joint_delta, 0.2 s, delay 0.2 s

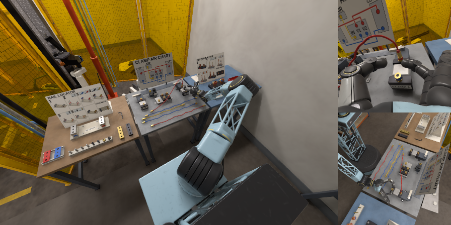R joints 68 76 31 81 97 46 -52, 829 -510 115, 98 14 -16, 8 -94 -34, 34, tips 0 -30 158, 30 121 160, 0 27 160, -30 122 159. Torso joints 630. Camera 7 165 927, 56 -31 -77, -49 -87 0

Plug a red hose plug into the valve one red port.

R483412456554405463758499t500501500i500503496m500500500r500503497
